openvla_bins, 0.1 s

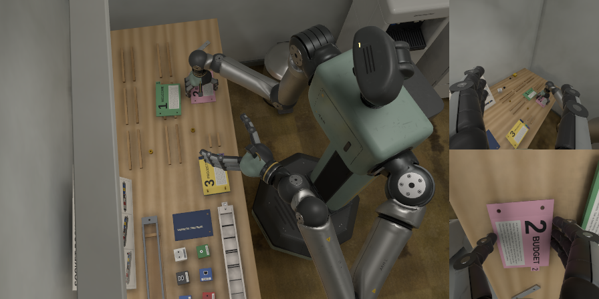R -97 -258 1936, 0 35 94, -99 10 -3, 95, tips 0 -57 145, 23 56 147, 0 56 147, -23 55 147. L 4 -31 1216, -71 -55 45, 68 -71 20, 126, tips 0 76 145, 23 -74 147, 0 -74 147, -23 -74 147. Base. Camera 1758, -1 -33 -94

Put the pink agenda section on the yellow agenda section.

128 128 128 128 128 128 193 128 128 128 128 128 128 128 128 128 128 128 128 128 128 128 128 128 128 255 128 128 128 128 128 128 128 128 128 128 128 128 128 128 128
